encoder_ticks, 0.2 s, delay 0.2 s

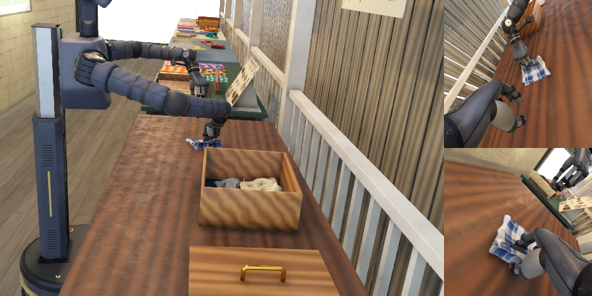R joints 75 26 -93 72 115 -55 -64, 555 -32 22, -1 3 -100, -11 99 4, 23, tips 15 28 124, 24 66 125, 7 66 125, -10 40 66, -22 39 59. L joints 82 63 -82 100 105 -59 -33, 529 242 154, 0 0 -100, -44 90 0, 23, tips 15 -28 124, 24 -66 125, 6 -65 125, -10 -40 66, -22 -39 60. Torso joints 647. Base. Camera 192 -1923 686, 21 92 -33, 98 -19 8
2898,2341,995,2866,3356,1427,1325,23,15,28,124,24,66,125,7,66,125,-10,40,66,-22,39,59,2977,2765,1112,3185,3244,1378,1677,23,15,-28,124,24,-66,125,6,-65,125,-10,-40,66,-22,-39,60,647,0,0,2048

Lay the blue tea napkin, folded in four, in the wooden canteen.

2898,2341,995,2866,3356,1427,1325,10,15,34,124,24,57,126,7,58,125,-10,40,66,-21,39,59,2977,2765,1112,3185,3244,1378,1677,23,15,-27,124,24,-67,125,6,-65,125,-10,-40,66,-21,-39,60,647,0,0,2048
